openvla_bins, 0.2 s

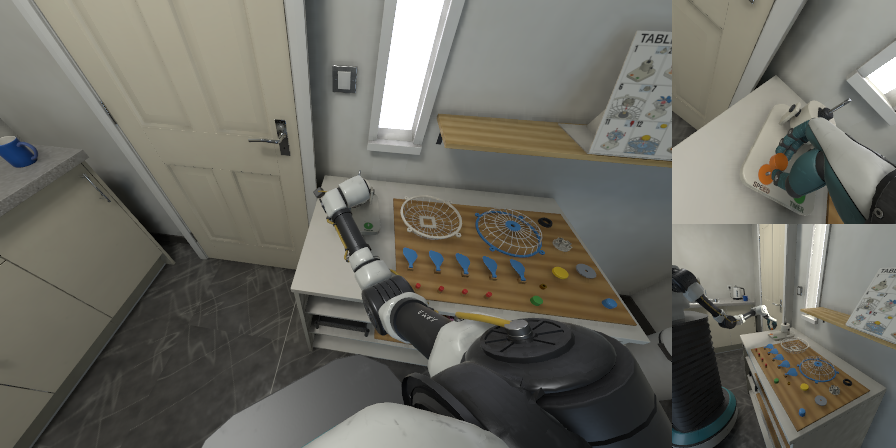R 38 -39 876, -1 66 75, 4 -75 66, 19, tips 15 28 124, 23 63 125, 6 62 125, -10 42 56, -22 42 51. Base. Head -26 47. Camera 705, 1 -67 -74

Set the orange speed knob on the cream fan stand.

130 128 128 128 128 128 12 128 128 128 128 128 128 128 128 128 128 128 128 128 128 128 128 127 128 128 128
